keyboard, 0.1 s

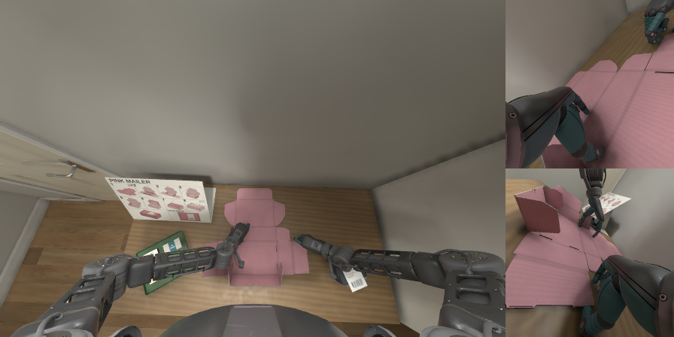R 255 950 -44, -11 99 6, -87 -13 47, 30, tips 14 16 107, 16 77 108, 6 44 74, -10 40 66. L -48 934 7, 1 100 0, -50 1 -87, 44, tips 13 -7 124, 14 -89 125, 6 -44 73, -10 -40 65. Base. Head 0 69. Camera 950, 0 93 36, 100 0 0

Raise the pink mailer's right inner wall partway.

R> a1 x1 L> z4
